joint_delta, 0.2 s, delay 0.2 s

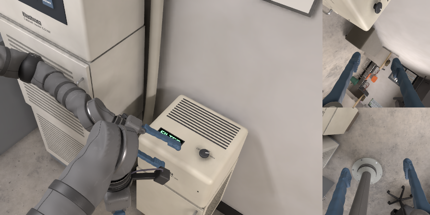R joints 91 33 -83 87 132 -121 87, 582 -168 1020, 0 0 -100, 15 -99 0, 124. L joints 46 26 -58 93 24 -55 -9, 729 57 912, 85 -30 -43, 49 17 85, 75. Camera 609 -486 1710, 11 67 -73, 99 -10 6

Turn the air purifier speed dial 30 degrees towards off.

L564478423404426567372500
